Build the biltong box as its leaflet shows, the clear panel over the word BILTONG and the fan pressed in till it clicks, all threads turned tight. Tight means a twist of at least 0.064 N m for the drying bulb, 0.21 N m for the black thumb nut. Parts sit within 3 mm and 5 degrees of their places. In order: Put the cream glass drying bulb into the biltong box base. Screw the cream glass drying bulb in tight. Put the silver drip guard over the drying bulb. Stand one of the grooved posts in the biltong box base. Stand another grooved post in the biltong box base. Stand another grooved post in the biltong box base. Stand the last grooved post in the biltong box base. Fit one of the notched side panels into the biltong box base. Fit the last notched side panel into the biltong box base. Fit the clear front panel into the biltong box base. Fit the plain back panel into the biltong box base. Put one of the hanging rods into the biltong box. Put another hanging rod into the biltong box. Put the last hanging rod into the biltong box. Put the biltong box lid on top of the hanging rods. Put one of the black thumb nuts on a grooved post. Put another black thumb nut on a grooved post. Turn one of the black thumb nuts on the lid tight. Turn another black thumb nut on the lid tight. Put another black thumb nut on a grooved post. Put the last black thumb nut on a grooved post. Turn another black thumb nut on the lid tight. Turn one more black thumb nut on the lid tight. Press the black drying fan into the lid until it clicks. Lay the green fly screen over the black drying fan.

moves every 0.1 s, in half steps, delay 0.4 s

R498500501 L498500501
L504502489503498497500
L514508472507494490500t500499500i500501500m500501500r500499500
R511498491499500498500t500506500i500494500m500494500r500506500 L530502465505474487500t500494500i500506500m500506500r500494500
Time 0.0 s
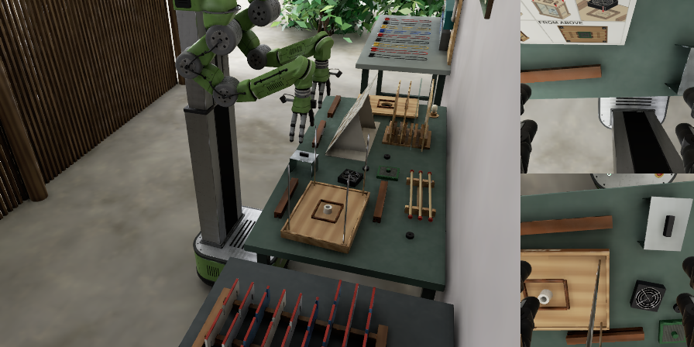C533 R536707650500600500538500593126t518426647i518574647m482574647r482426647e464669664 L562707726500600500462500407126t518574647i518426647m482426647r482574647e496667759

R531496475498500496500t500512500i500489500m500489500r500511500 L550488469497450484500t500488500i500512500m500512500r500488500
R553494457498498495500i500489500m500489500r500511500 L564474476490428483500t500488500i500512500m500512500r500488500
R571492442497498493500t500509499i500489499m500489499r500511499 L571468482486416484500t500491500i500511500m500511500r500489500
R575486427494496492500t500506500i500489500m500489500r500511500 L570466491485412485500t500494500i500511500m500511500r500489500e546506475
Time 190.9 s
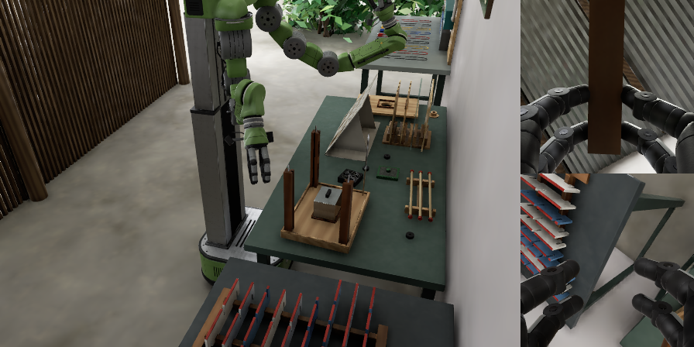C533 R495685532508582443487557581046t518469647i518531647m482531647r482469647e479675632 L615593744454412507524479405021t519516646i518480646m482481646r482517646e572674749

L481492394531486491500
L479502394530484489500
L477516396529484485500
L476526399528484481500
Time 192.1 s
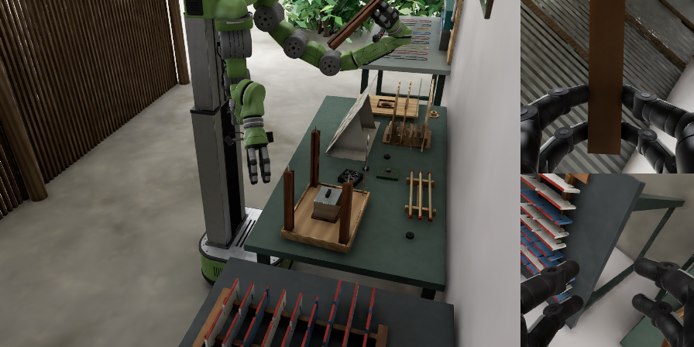C533 R495685532508582443487557581046t518469647i518531647m482531647r482469647e479675632 L603598679441440447553520418021t519516646i518480646m482481646r482517646e573668734

L486546425525484469500
L490550434523484468500
L493550438523486466500
L494550440525486465500
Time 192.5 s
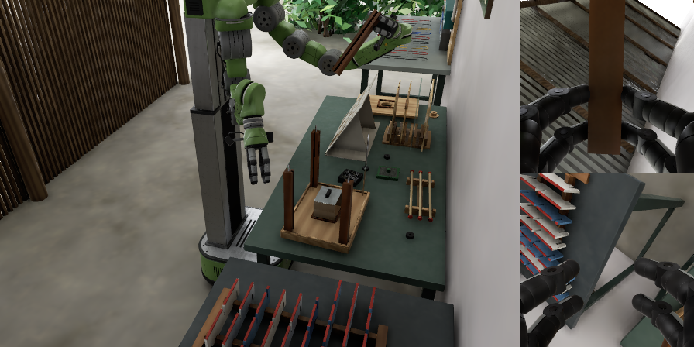C533 R495685532508582443487557581046t518469647i518531647m482531647r482469647e479675632 L597608655440465428567525431021t519516646i518480646m482481646r482517646e572665728

L491550438525486465500
L492548440523484466500
L492546440523486466500
L494542448520488471500
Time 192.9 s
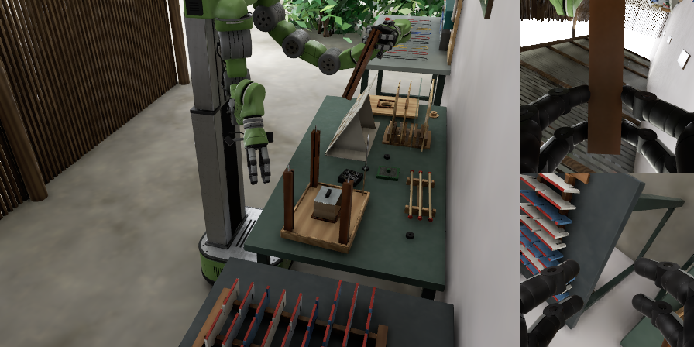C533 R495685532508582443487557581046t518469647i518531647m482531647r482469647e479675632 L595619639443491418579519442021t519516646i518480646m482481646r482517646e572662723

L495532462515490478500
L497520478509492486500
L496506493
hold
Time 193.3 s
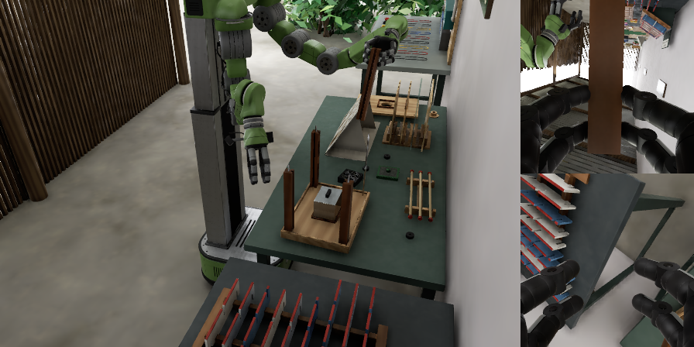C533 R495685532508582443487557581046t518469647i518531647m482531647r482469647e479675632 L594630626452517414588507453021t519516646i518480646m482481646r482517646e569660716

hold
hold
hold
hold
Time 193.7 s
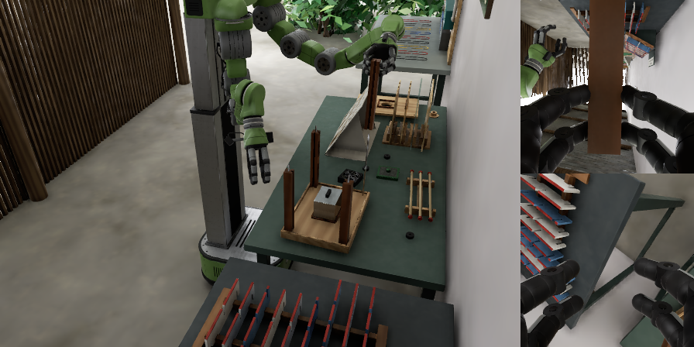C533 R495685532508582443487557581046t518469647i518531647m482531647r482469647e479675632 L594635620459529413591500458021t519516646i518480646m482481646r482517646e567659713

L497498505
hold
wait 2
L500508508501502498500
L503518512t500470485i500547466r500457471
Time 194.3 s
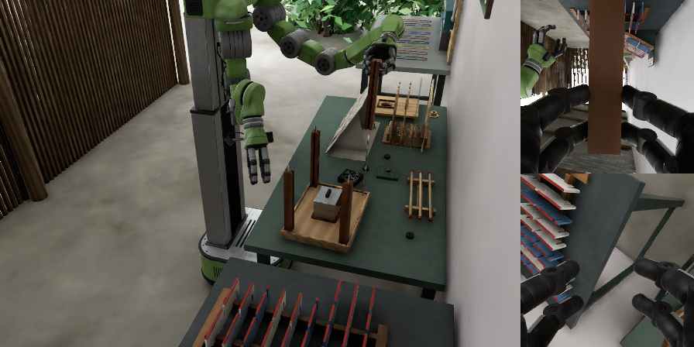C533 R495685532508582443487557581046t518469647i518531647m482531647r482469647e479675632 L594635620459529413591500458021t519516646i518480646m482481646r482517646e567659713

L503522512
L502520510500502500500
L500518508
L499518506
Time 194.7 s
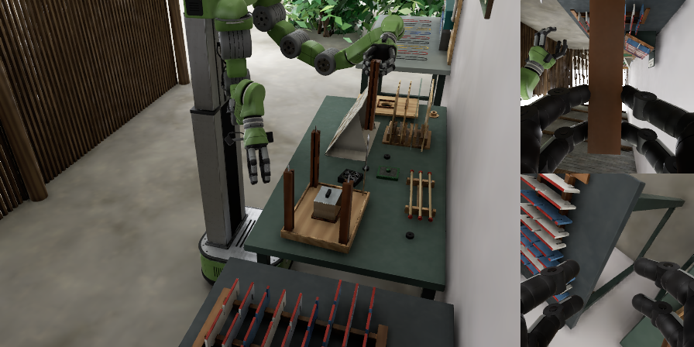C533 R495685532508582443487557581046t518469647i518531647m482531647r482469647e479675632 L594637620459530414590500457021t519516646i518480646m482481646r482517646e567660713

L497518503
L497516503
hold
hold
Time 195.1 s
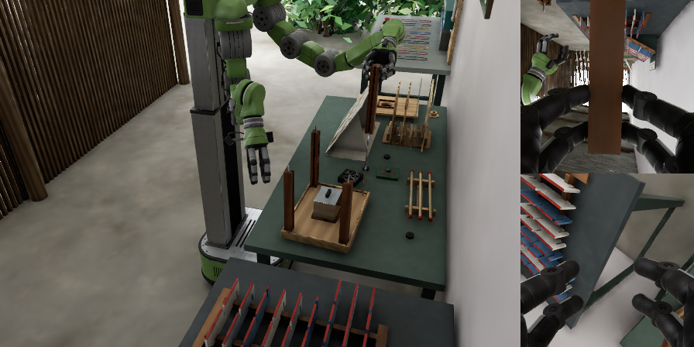C533 R495685532508582443487557581046t518469647i518531647m482531647r482469647e479675632 L595641622458530414590500456021t519517646i518480646m482481646r482517646e567662714

L499498504
hold
hold
L499498502m500541477
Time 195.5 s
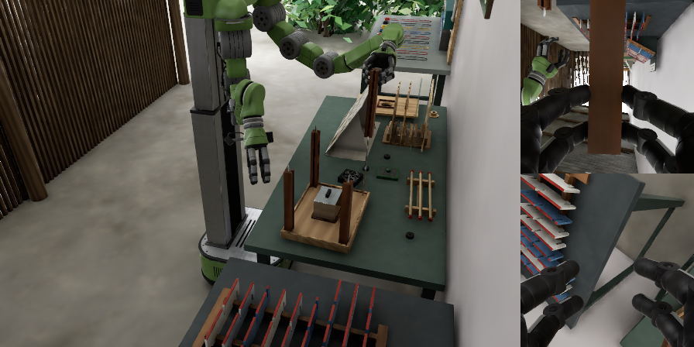C533 R495685532508582443487557581046t518469647i518531647m482531647r482469647e479675632 L595644622458530414590500456021t519517646i518480646m482481646r482517646e566664715

L499510502
L499530502
L499556504
L499578504
L499590502
L497596503
L497596503
